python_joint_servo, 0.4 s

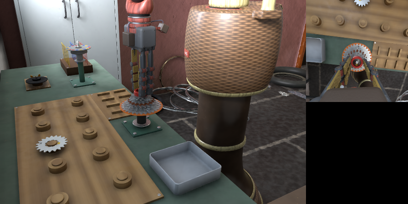R joints -39 27 39 89 0 25 14, 454 346 135, 1 0 -100, 43 -90 0, 42. Torso joints 393. Camera 554 1088 421, -17 -90 -41, -98 18 0
arm.servo_j([-0.684, 0.467, 0.681, 1.551, -0.004, 0.429, 0.246])
arm.gripper.move(0.042)
torso.move(0.393)

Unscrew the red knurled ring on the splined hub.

arm.servo_j([-0.682, 0.465, 0.680, 1.554, -0.002, 0.435, -0.730])
arm.gripper.move(0.032)
